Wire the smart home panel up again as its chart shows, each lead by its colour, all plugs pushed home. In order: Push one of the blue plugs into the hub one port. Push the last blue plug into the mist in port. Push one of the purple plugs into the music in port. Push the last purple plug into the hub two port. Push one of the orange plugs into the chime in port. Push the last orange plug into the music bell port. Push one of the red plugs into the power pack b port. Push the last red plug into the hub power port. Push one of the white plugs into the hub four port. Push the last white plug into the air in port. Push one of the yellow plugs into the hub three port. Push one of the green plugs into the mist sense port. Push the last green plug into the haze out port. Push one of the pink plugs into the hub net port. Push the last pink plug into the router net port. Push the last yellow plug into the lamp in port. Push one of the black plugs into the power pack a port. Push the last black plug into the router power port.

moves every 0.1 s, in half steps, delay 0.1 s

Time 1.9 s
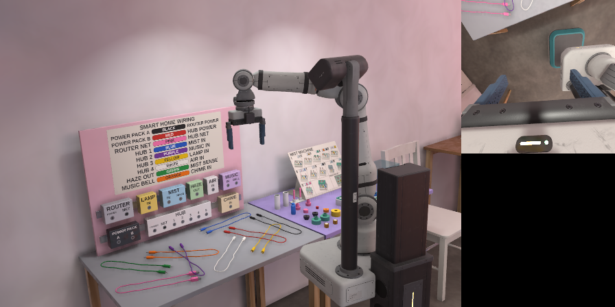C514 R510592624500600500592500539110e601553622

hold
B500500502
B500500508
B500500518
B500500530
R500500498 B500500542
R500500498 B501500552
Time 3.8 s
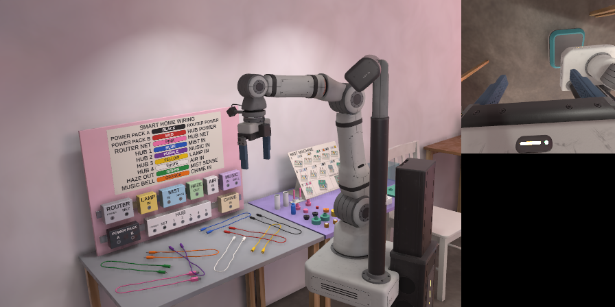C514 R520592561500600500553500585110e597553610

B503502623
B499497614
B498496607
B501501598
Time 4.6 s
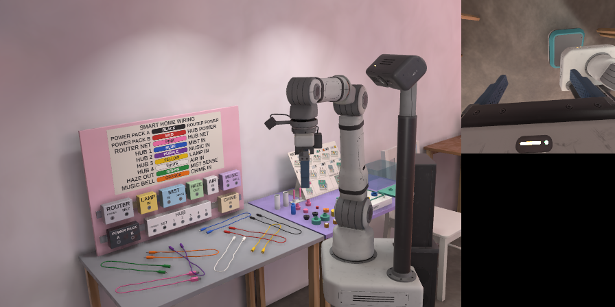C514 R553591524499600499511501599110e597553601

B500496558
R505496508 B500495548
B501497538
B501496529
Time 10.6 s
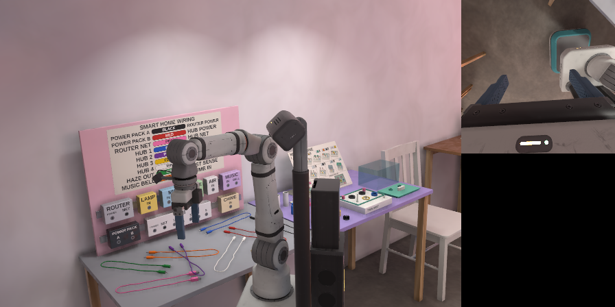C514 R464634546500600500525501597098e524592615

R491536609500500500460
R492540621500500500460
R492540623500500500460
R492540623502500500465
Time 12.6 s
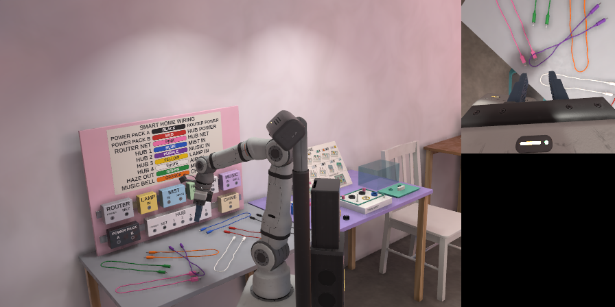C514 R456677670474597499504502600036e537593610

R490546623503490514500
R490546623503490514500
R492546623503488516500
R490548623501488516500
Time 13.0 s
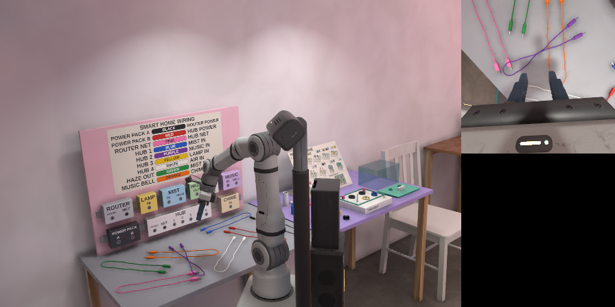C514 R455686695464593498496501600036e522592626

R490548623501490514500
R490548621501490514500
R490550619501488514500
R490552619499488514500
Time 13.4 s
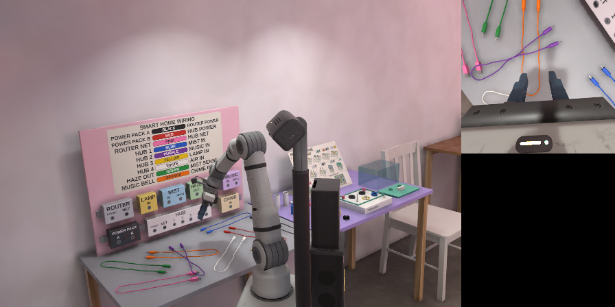C514 R453696719456589494488501599036e513598650

R490552621499490514500
R490554619499490514500
R489556617499490514500
R489560615499490514500
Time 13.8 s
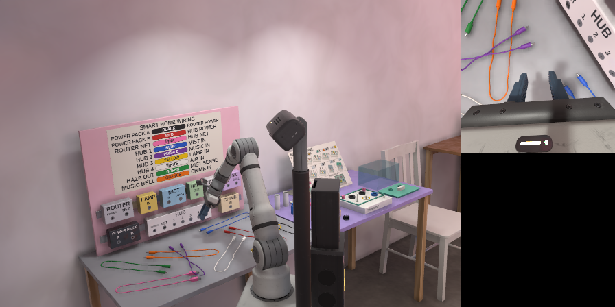C514 R451707744448585489480501598036e508611675

R491562613499490514500
R491566605499492512500
R490568593499492510500
R492560565499496508500
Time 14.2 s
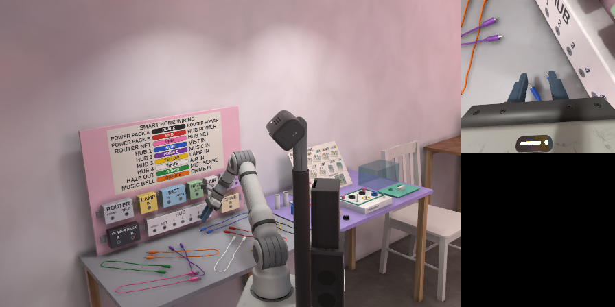C514 R450720765442580484473500596036e506630695

R496546534500498504500
R499524512
R498508504
hold
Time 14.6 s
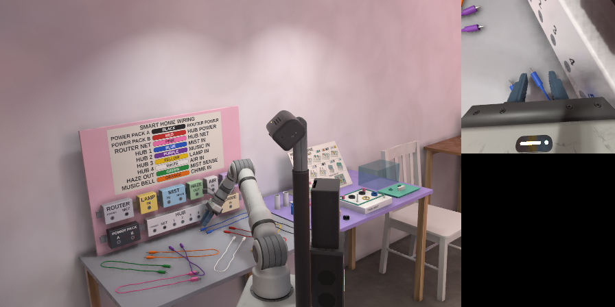C514 R450727770441579483472500596036e506637700

hold
R498510496502496496500
R496518494503490490500
R496522494503490490500
R498522496502494494500
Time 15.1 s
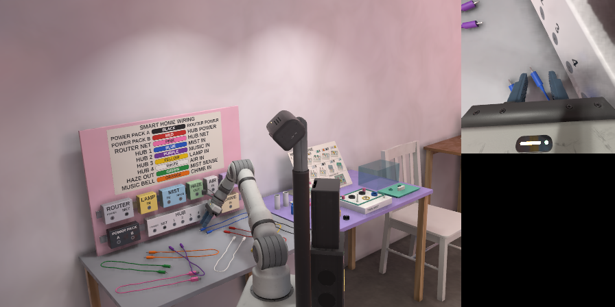C514 R449729769445582482468500595036e504638701

R500518498
R500514500500498498500
R500510500
R500506500
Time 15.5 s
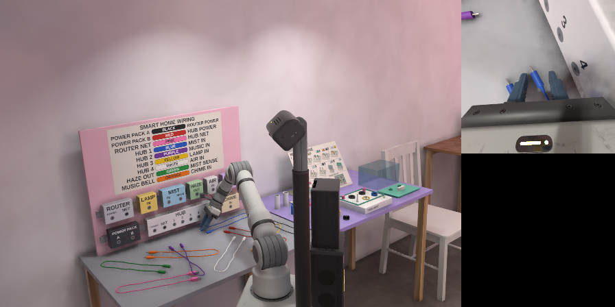C514 R449733769447583481466500594036e503640702

hold
R500500500500500500464
hold
hold
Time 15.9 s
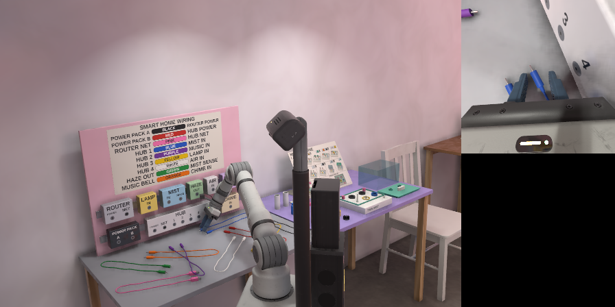C514 R449733769447583481466500594029e503640702

hold
hold
hold
hold
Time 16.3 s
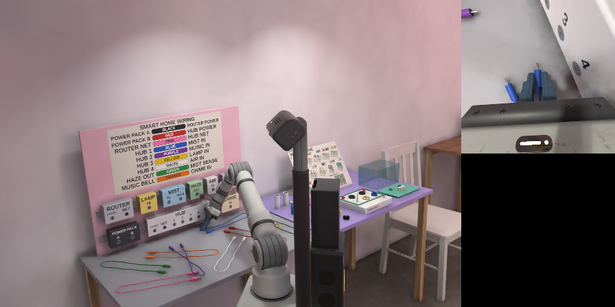C514 R449733769447583481466500594011e503640702

hold
R502478494500502500500
R505452484500506500500
R516424463502516500500
R522412442500526500500
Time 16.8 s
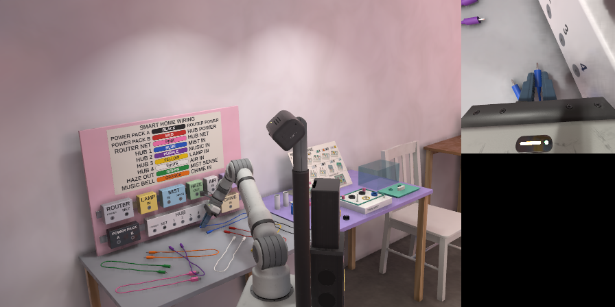C514 R450725765446583484471500596011e505632696

R527412422500534500500
R526420412500540500500
R524428406498546500500
R518434405498550500500
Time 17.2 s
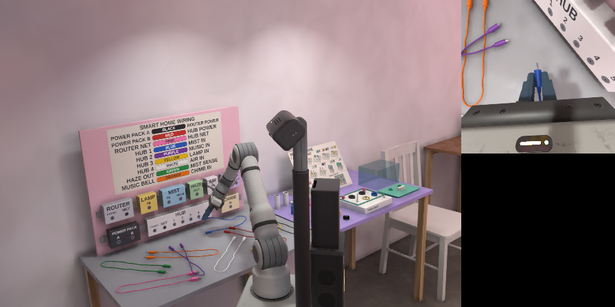C514 R455708748444583500500499600011e511609673

R502446404498554498500
R484458409500558498500
R456482439500560500500
R434506472500558500500
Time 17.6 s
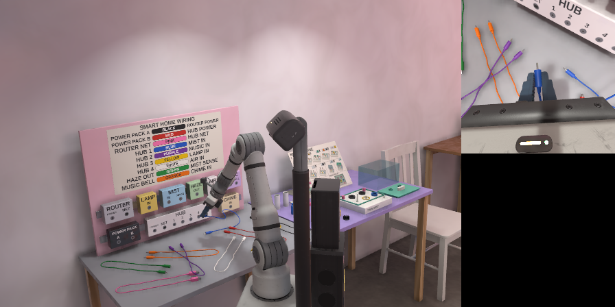C514 R452699730449583523540499591011e514597648

R424526507498550500500
R427532525500542500500
R438534534500534502500
R444534536500528502500
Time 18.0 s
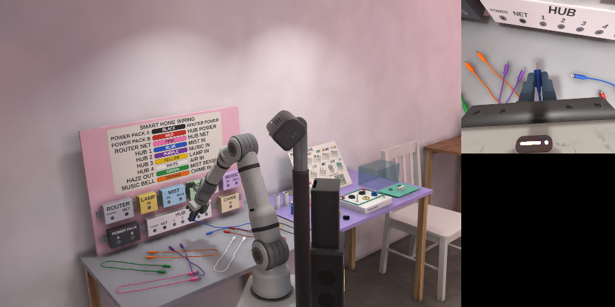C514 R437705734458583537567500575011e504600652

R450534537500524500500
R452536539500522500500
R453542543500522500500
R455544545500518502500
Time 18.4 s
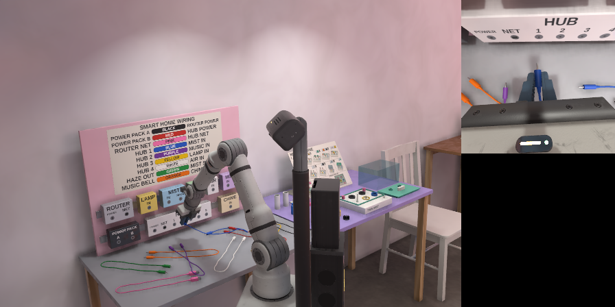C514 R427713742465583544578500563011e494607660

R463540540500512502500
R476530530
R489516515
hold
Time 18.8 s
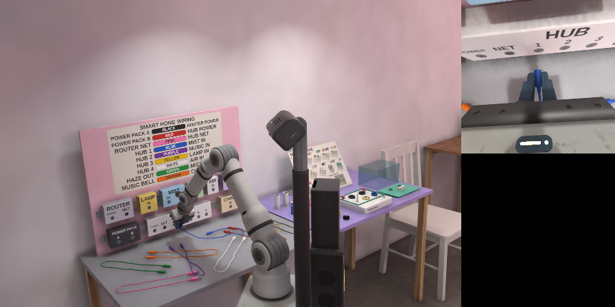C514 R421720749467583545581500559011e488613667

hold
hold
R500500502
hold
R498500504
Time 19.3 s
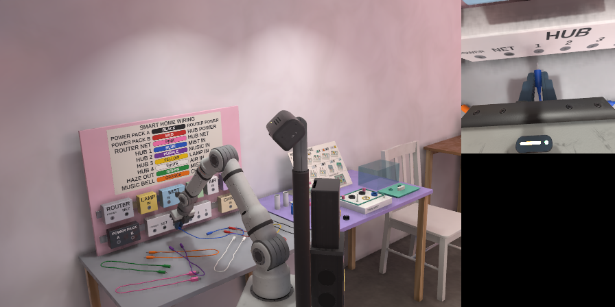C514 R421720749467583545581500559011e488613667

R497500512
R493500518
R493500520502502500500
R491500517
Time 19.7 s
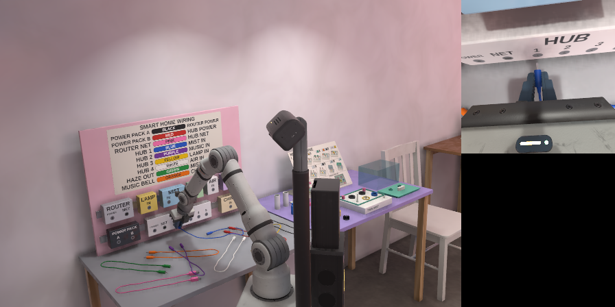C514 R420720751467583545581500558011e487615668

R491498513
R493498510
R493498510
R493500510
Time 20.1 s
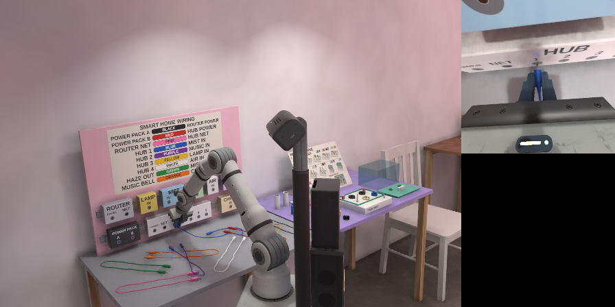C514 R419720754467582546582500558011e486616670

R493500512
R491500513
R491500515
R489500517
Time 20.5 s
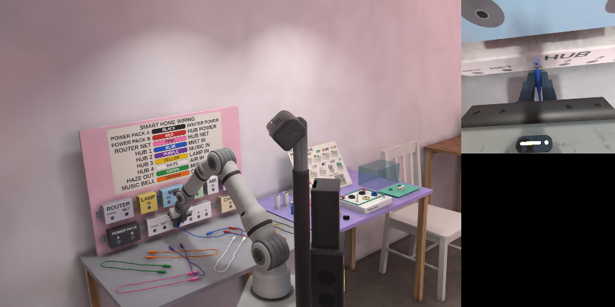C514 R418720755468583546582500558011e485617671

R487500519
R489500517
R489500515502500502500
R493500512
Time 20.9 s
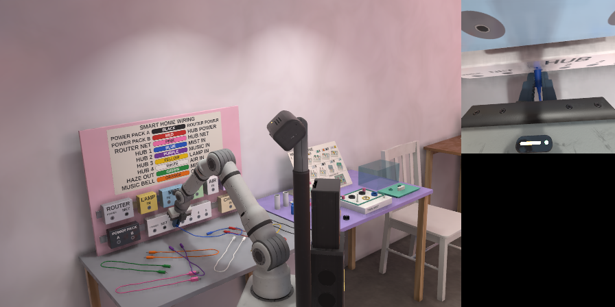C514 R417720756468583545581500558011e484618672

R496500504
R500500502
hold
hold
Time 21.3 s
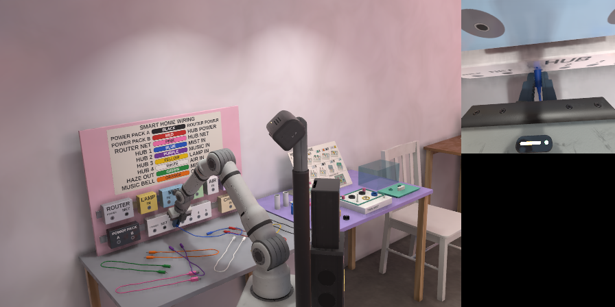C514 R417720756467583546581500558011e485618671

R500500502500500500514
hold
hold
R500500500
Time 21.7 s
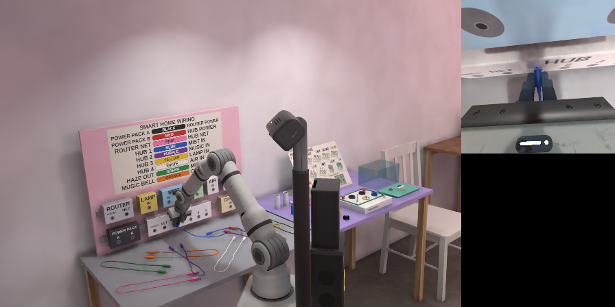C514 R417720757467583546581500558020e485618671

hold
hold
hold
hold
R509482487500498500500
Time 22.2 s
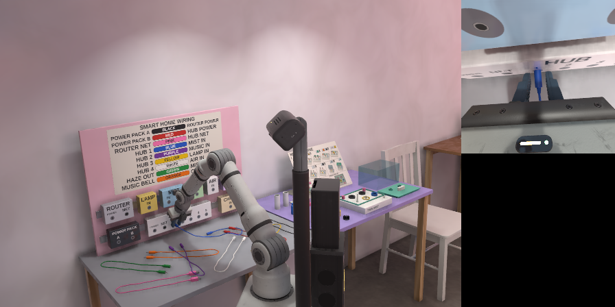C514 R417720756467583546581500558025e485618671

R520466475500494500500
R536454464500488500500
R543454459500480500500
R545456457498474500500
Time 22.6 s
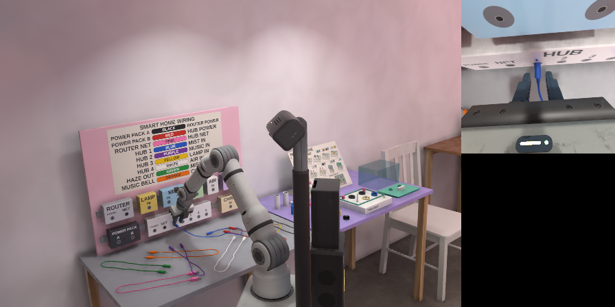C514 R422713751464583544578500563025e492610665

R547460457498472498500
R551464457498468498500
R559464456498462498500
R569462451498454498500
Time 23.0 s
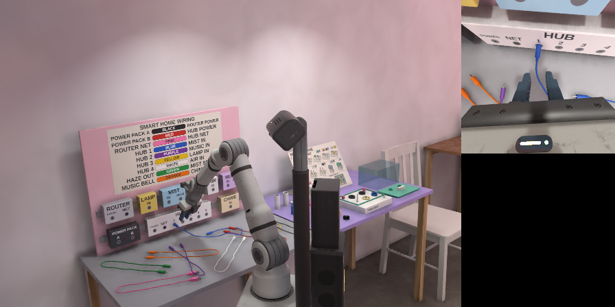C514 R433705742457583535562500578025e503603657

R575462451500446498500
R581466455500440496500
R582474465498436496500
R577490483498436496500
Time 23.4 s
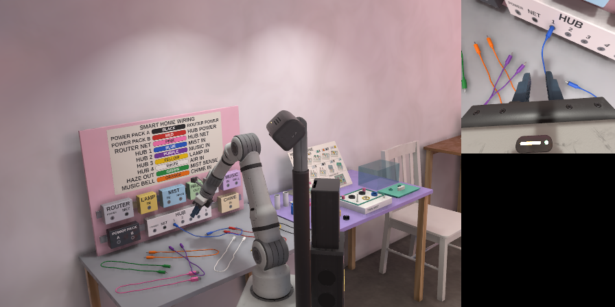C514 R448697732448584516528499596025e513598652

R568504506498436496500
R552526533500436496500
R534542556500436496500
R513560573500438496500
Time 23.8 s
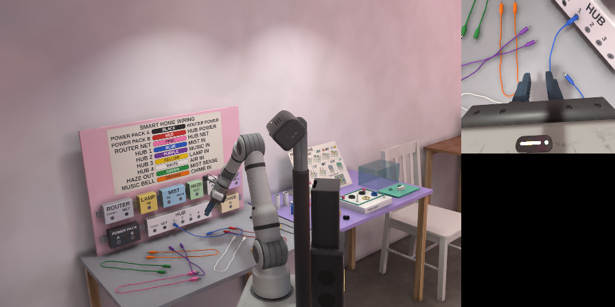C514 R461699735448585491483499598025e514604666

R497570580500440496500
R487580577502448498500
R484580567502458498500
R487566545502476498500
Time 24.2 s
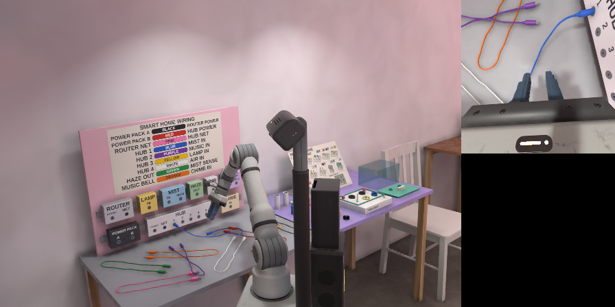C514 R461714751458586472445500583025e507624690

R491548523
R496524506
R500508502
hold
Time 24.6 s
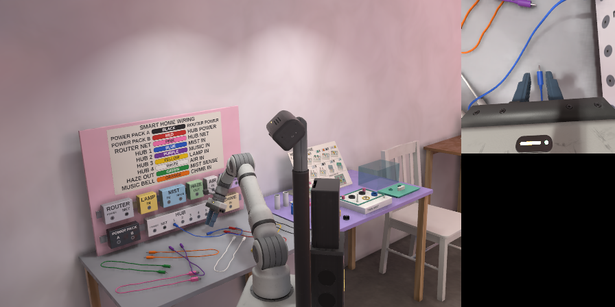C514 R459723755461587469439500579025e506629694

R500500500500500500500
hold
R500502500
R500512500
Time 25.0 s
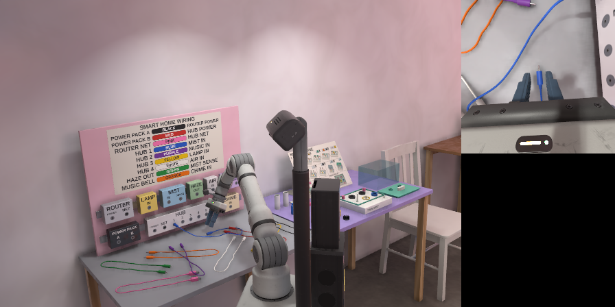C514 R459723755461587469439500579025e506629694

R500524502
R498534502500498500500
R498534502
R500530500
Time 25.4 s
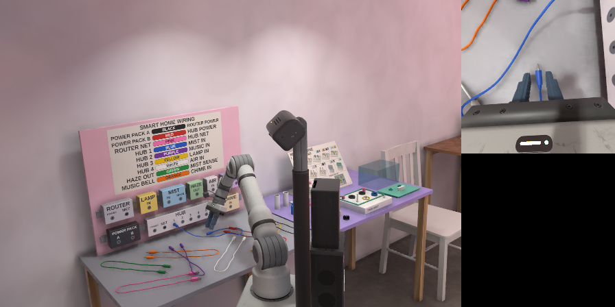C514 R459728755461587469438500579025e505632696

R500524500
R500516500
R500508500
R500504500
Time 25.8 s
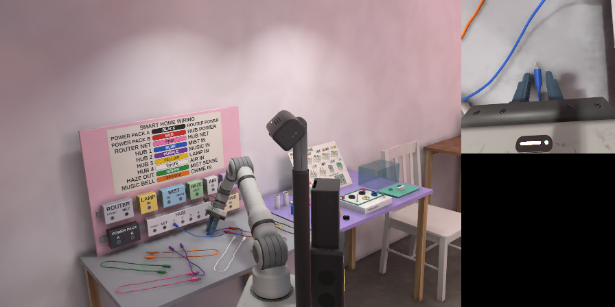C514 R459733756461587469438500579025e504634697

hold
R500500500500500500474
hold
hold
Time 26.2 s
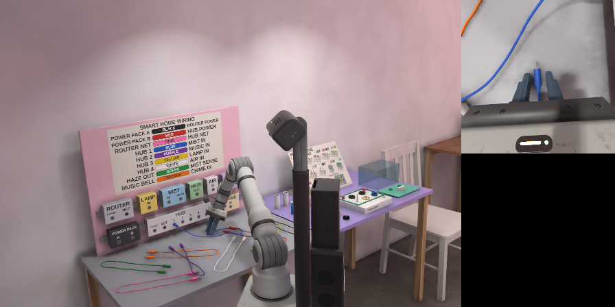C514 R459733756461587469438500579021e504634698

hold
hold
hold
hold
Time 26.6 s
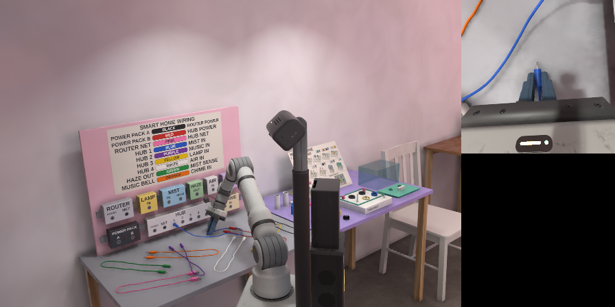C514 R459733756461587469438500579011e504634698

hold
R500476496500502500500
R501450492500508500500
R501420478500522500500
R499406460500538500500
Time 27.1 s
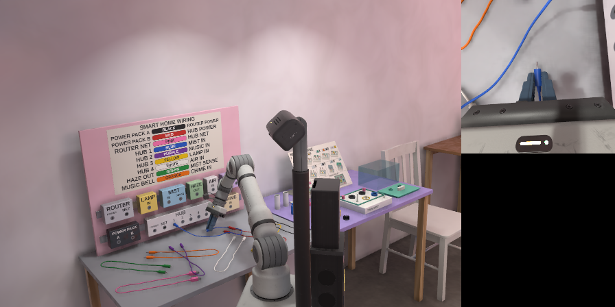C514 R459724754459587472444500583011e506627692

R497400446500550500500
R494404436500556500500
R488416435500560500500
R482424435500560500500
